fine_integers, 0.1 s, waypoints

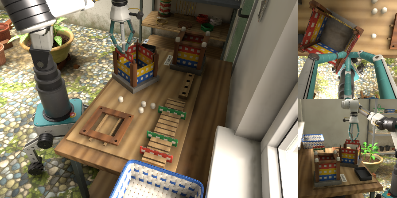R 414 -273 976, 4 3 -100, -87 -50 -5, 0, tips 0 -8 199, 5 4 199, -3 4 199. Base. Camera 330 -1150 1481, 17 73 -67, 98 -19 5
41358,-27251,97556,-26798,15535,-348,0,0,-789,19882,479,397,19870,-322,391,19885,0,0,0

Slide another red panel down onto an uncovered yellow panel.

41427,-27276,96876,-26795,15530,-361,781,0,555,19327,-1063,-564,19135,1164,-705,19099,26,44,0
